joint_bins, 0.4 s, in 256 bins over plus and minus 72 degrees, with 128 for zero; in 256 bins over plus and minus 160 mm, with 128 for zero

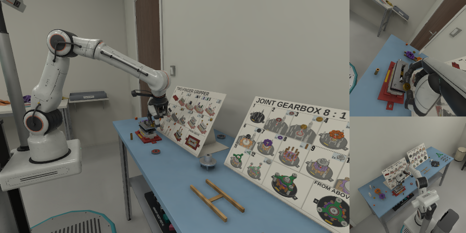R joints 26 18 99 13 89 -142, 558 -97 72, 2 3 -100, 27 96 3, 3, tips 13 47 154, 35 80 157, 9 63 99, -14 59 88, -31 58 79. Torso joints 417. Base. Camera 232 -1001 387, 43 86 -26, 89 -45 -1

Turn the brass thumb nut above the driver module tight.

128 128 128 128 128 128 0 133 127 127 124 129 128 128 128 128 128 128 128 128 128 128 128 128 128 128
